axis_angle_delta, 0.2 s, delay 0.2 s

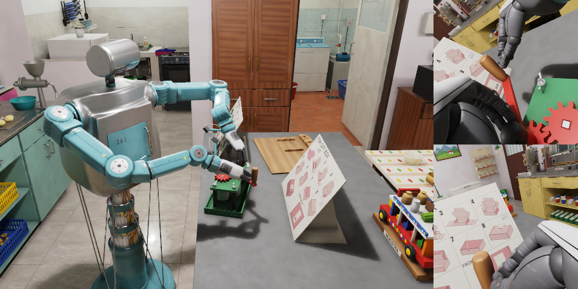R 585 193 195, 17 80 -57, 98 -21 0, 0, tips 14 38 125, 18 50 125, 6 44 72. L 471 267 181, -1 0 -100, -99 16 1, 28, tips 15 -25 125, 24 -69 125, 7 -68 125. Base. Camera 1219 -805 854, -57 72 -41, 79 62 -1

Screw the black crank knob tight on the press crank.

right position: 0.0 0.0 0.0; thumb: 0.0 0.4 -0.1; index: 0.0 0.3 0.0; middle: 0.0 0.0 0.0
left position: 0.2 0.0 0.1; rotation: 0.01 -0.01 1.00 33.5; gripper: 0.9; thumb: 0.2 -2.0 -0.6; index: -0.1 0.9 -0.2; middle: -0.1 0.8 -0.3
